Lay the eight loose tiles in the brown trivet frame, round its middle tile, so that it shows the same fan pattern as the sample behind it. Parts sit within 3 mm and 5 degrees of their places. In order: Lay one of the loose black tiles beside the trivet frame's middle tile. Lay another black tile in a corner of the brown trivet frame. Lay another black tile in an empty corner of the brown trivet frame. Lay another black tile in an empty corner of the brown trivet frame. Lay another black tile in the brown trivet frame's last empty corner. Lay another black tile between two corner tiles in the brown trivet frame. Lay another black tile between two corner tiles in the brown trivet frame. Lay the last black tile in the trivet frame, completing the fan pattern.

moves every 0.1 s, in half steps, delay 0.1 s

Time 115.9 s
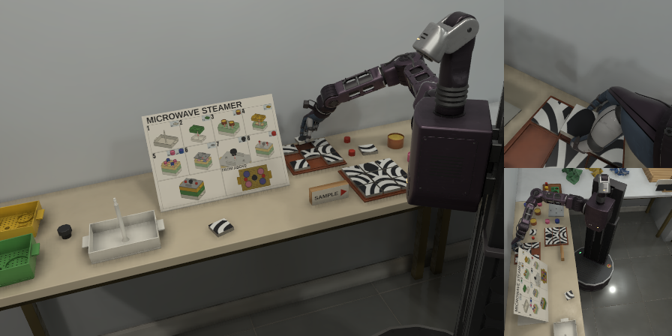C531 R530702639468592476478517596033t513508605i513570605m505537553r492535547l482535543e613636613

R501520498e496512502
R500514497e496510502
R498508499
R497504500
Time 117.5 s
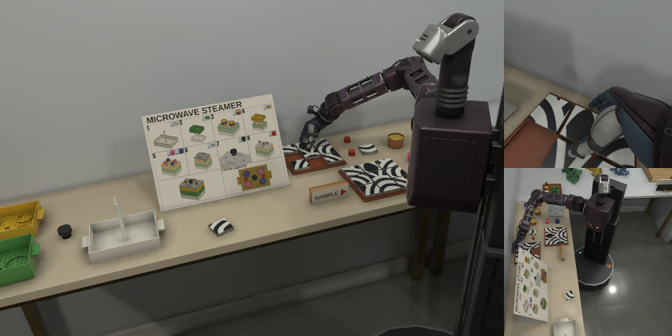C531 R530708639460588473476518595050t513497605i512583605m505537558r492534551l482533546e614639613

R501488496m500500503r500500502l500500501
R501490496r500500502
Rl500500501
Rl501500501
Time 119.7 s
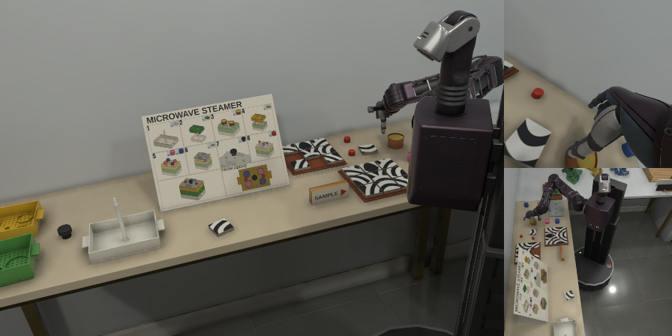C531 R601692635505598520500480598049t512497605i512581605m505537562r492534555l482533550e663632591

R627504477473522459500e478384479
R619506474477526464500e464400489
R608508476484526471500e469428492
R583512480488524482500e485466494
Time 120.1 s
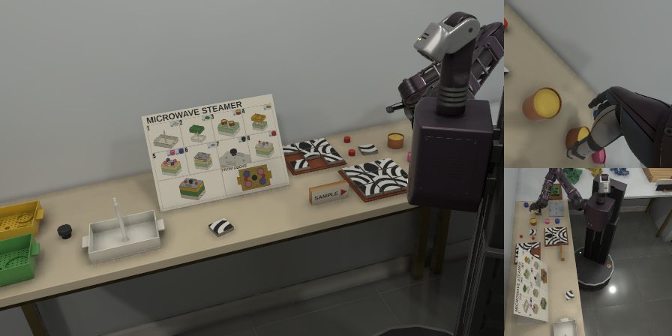C531 R627692630534594500511496599049t512497605i512581605m505537562r492534555l482533550e659609586

R560514484494520491500e495490497
R531510490
R511504495500504497500
hold
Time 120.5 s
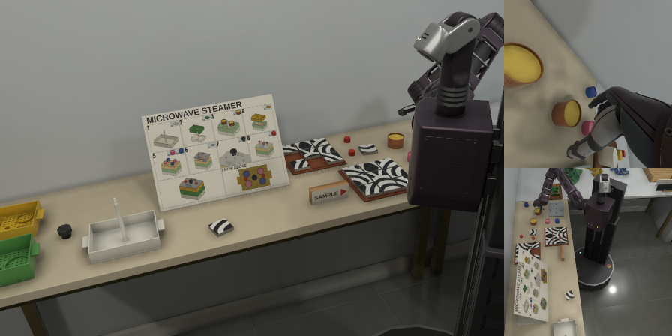C531 R641695627540591490524500597049t512497605i512581605m505537562r492534555l482533550e657604585

hold
hold
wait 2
R496500499
hold
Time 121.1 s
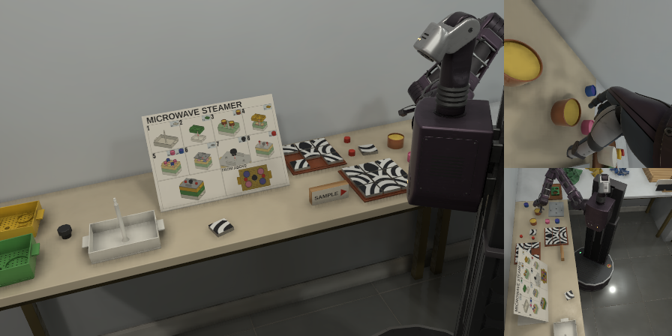C531 R641695626541591490524500597049t512497605i512581605m505537562r492534555l482533550e657604585

hold
hold
B500500504
B500500515
B500500532
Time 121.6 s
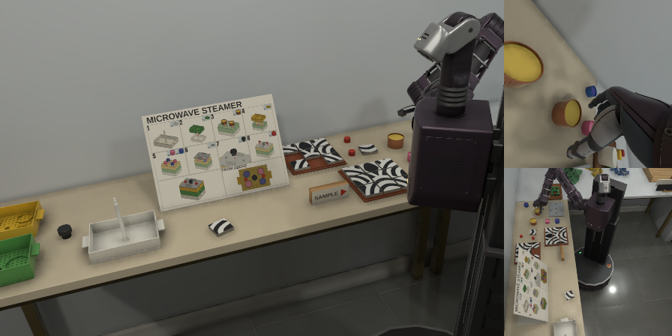C531 R640695627541591490524500597049t512497605i512581605m505537562r492534555l482533550e657604586

B501500549
B501500562
B501500569
B501500572
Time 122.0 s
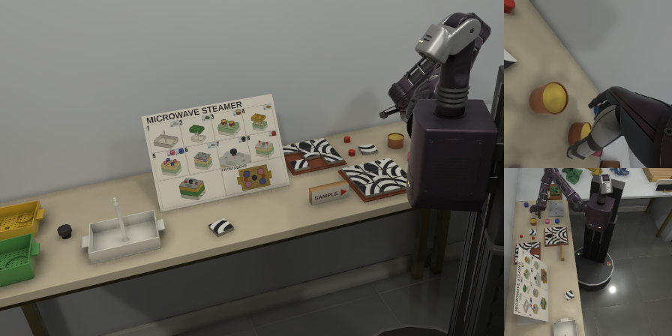C531 R620695630542591496509500600049t512497605i512581605m505537562r492534555l482533550e644604591

B501500570
B500500563
B500500552
B500499537
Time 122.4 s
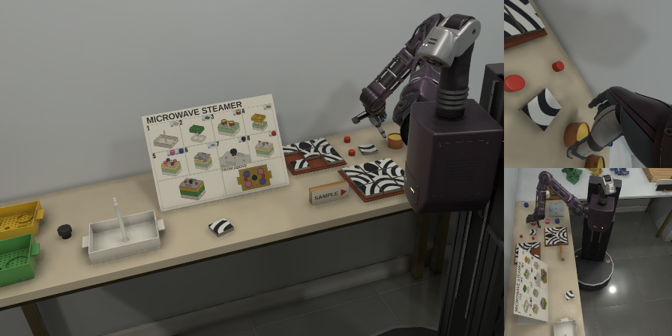C531 R593695629542590504490500599049t513497605i512581605m505537562r492534555l482533550e624604596

B500499520
hold
hold
hold
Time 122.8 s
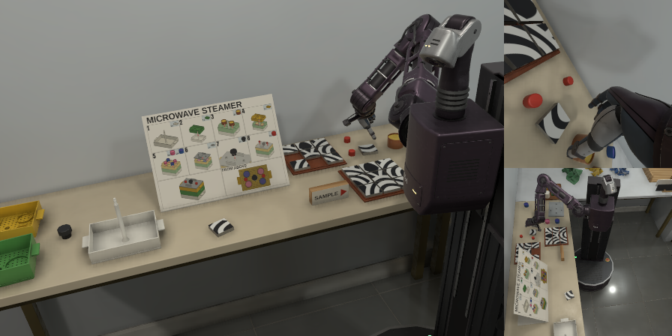C531 R586695628542591506485500599049t512497605i512581605m505537562r492534555l482533550e617604597

hold
hold
R500518497
R501536496
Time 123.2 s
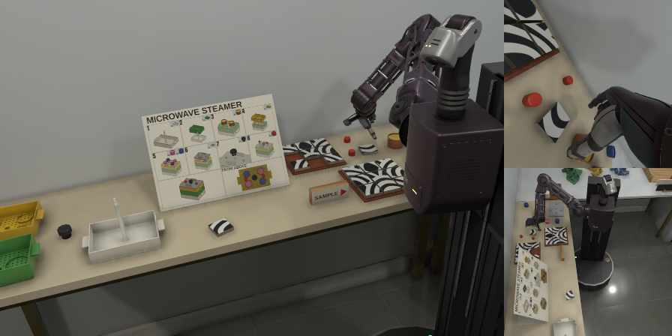C531 R586695628542591506485500599049t512497605i512581605m505537562r492534555l482533550e617604597

R500530497
hold
R500500497
hold
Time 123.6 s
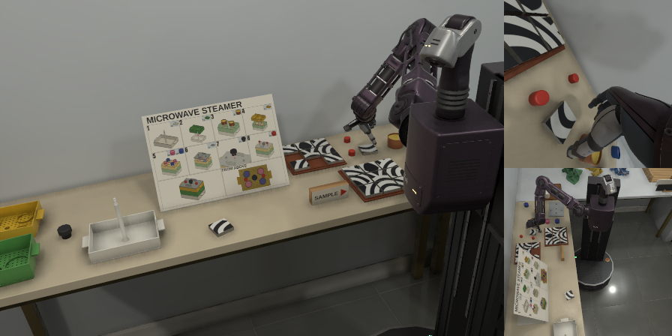C531 R586700628542591506485500599049t512497605i512581605m505537562r492534555l482533550e615607599

hold
R494514498500502500500
R491528496500504500500
R490538497500504500500
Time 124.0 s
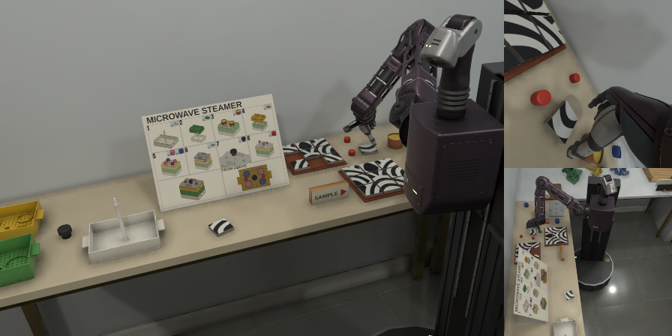C531 R586702628542591506486500599049t512497605i512581605m505537562r492534555l482533550e614608599

R492538497
R497532498
R500524497t500504500i500495500
R498518499
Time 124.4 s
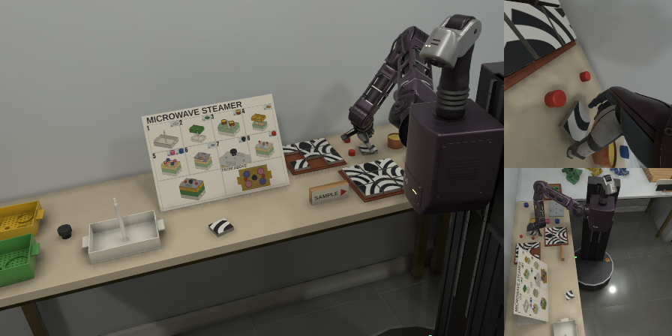C531 R585709628542591505487500599049t513497605i512581605m505537562r492534555l482533550e610614603

R497512498t500504500
Rt500504500i500496500
Ri500495500
R500500497t500503500
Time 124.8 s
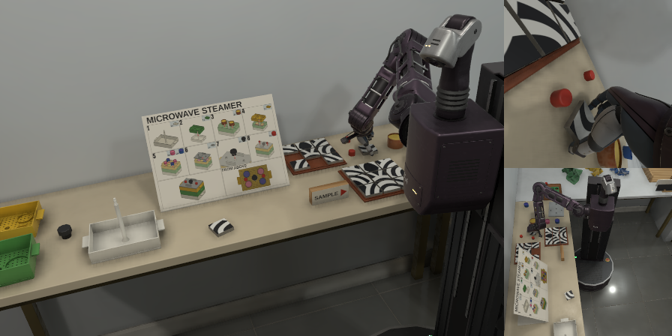C531 R585711628542591505487500599040t513503605i513575605m505537562r492534555l482533550e609616604

Rt500503500i500495500
Rt500503500i500495500
Rt500503500i500495500
Rt500501500i500497500
Rt501507500i501493500m500500499r500500499l500501499
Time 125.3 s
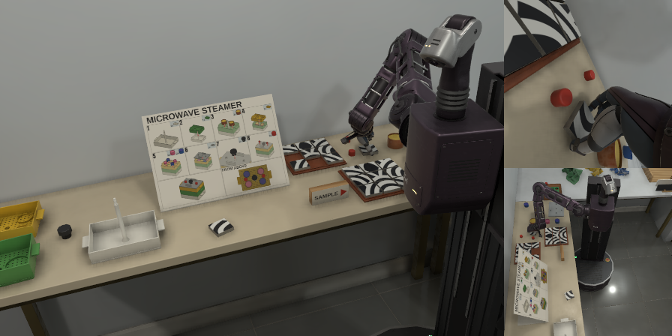C531 R585712628542591505487500599036t512505605i512570605m505537562r492534555l482533550e609616604

Rt501512500i501489499m500500497r500500497l500500498
R498494499i501489499l501500498
R498476499t500513499i501488498m500500497l501500498
R496458499500498497500i501488499m500500497r500500498l501500498
R483446496494488491500r500500498l500500498
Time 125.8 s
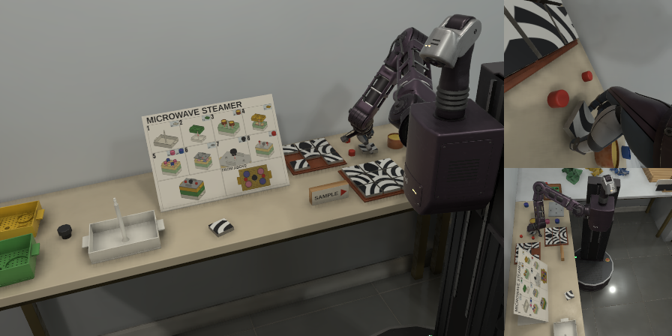C531 R585709628542591505487500599034t513506605i513569605m506537559r492534552l483533548e610615603

R469446495489476485500m500500497r500500498l500500498
R459450495484466481500
R453454496480460480500m500500498r500500498l500500498
R452458495478458482500m500500498r500500498
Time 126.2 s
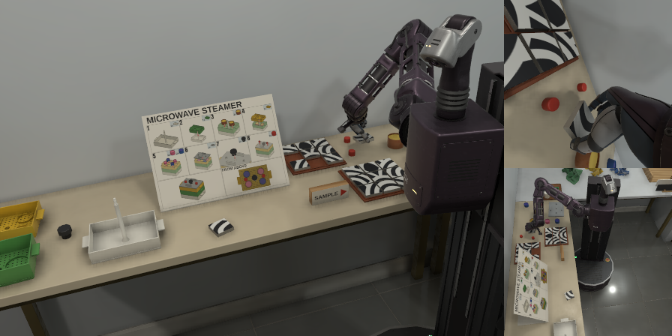C531 R579698627550586506470511595034t513507605i513569605m506537556r492534550l482533546e611608601

R455462495477458484500
R457468491475456487500
R460472491475456490500m500501499r499501499l500501499e503490495
R464476489477454494500
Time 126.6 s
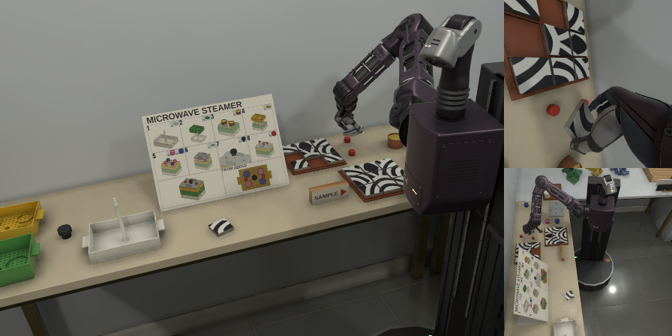C531 R570691626557582508446530578034t513507605i513569605m506537554r492533549l482533544e609604599

R467480488477454498500
R468486487477452501500
R469490485479452502500m500500499r500501499l500501499
R472492485481450506500
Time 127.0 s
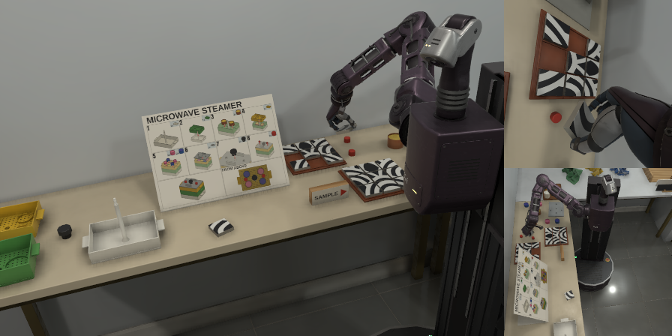C531 R563688624555583513425542551034t513507605i513569605m506538553r491534548l482534543e611602598

R474494484483450507500
R477496481485450511500
R478500479487450511500
R479502478489452512500
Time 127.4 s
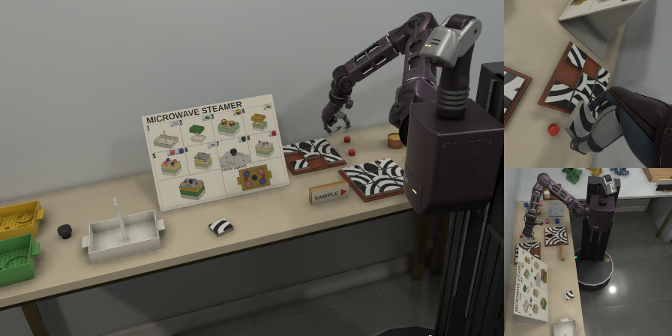C531 R558687621543588521410541517034t513507605i513569605m506538552r491535547l482535543e614602597

R479504478491452513500
R479504478493450513500
R480504476495448514500
R481504474498450513500
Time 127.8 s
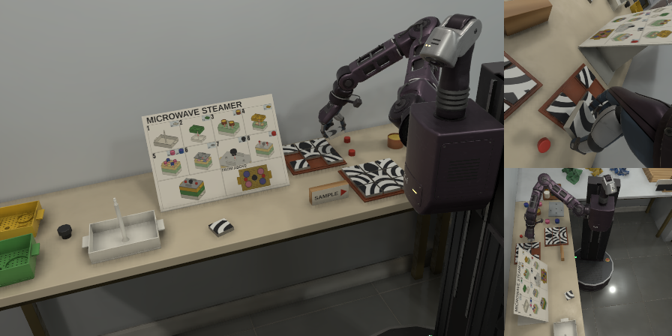C531 R553688618527592528407533483034t513507605i513569605m506538552r491535547l482535543e618606597

R481506474501450513500
R480506476502450511500
R480506476502448511500
R482506477503448512500
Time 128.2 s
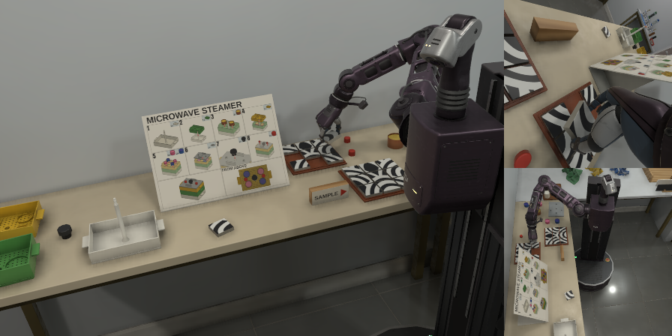C531 R549689613508594534416525451034t513507605i513569605m506538552r491535547l482535543e622612598

R481508479503448512500
R482510480505448511500
R482510484505446511500
R482510487503446510500
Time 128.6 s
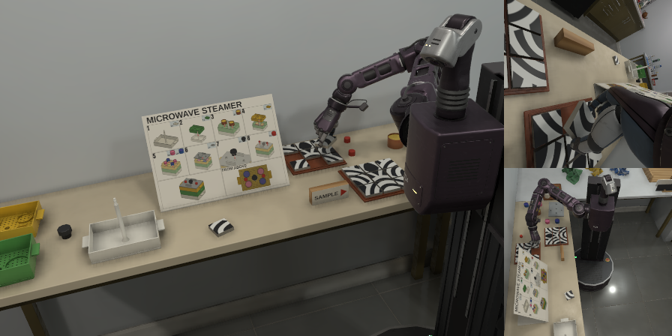C531 R545691609487593535438520424034t513507605i513569605m506538552r491535547l482535543e623620600

R484512491503448510500
R486516495503448510500
R487516498502448511500
R488518499502448511500
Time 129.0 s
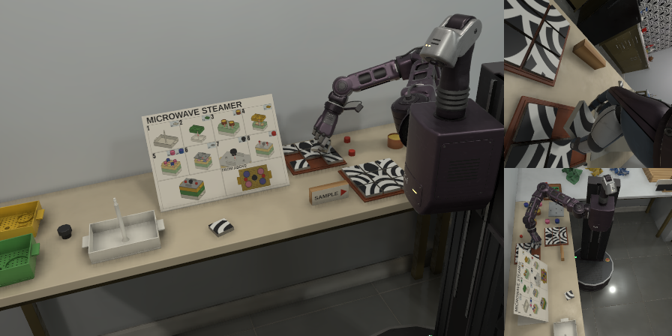C531 R541694608468590528468518407034t513507605i513569605m506538552r491535547l482535543e621628602

R489520502500448510500
R489522505500448510500
R490524507499448512500
R491524509499456512500
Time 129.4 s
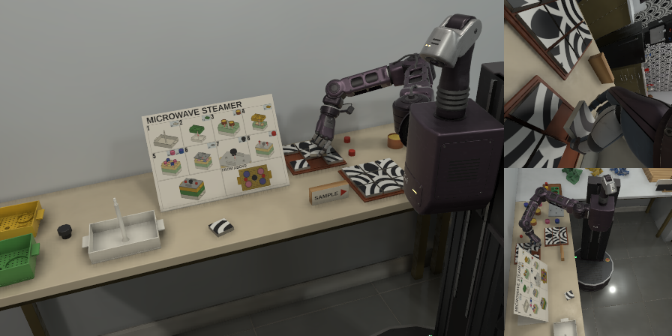C531 R539698608453587514502516401034t513507605i513569605m506538552r491535547l482535543e616634605

R494522505500464510500
R496512502501480506500
R498504499502492501500
hold
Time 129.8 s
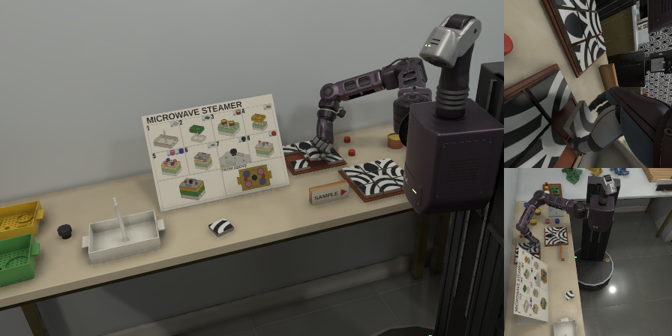C531 R537702609446584502522516404034t513507605i513569605m506538552r491535547l482535543e611638607

hold
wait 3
R501498498
hold
hold
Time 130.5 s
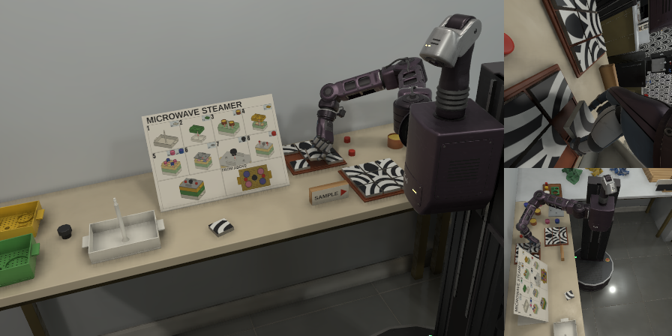C531 R538702609447585503522517404034t513507605i513569605m506538552r491535547l482535543e611637607

hold
R500510497
R501520496502498501500
R501522496t502512500r500501500
R501518496
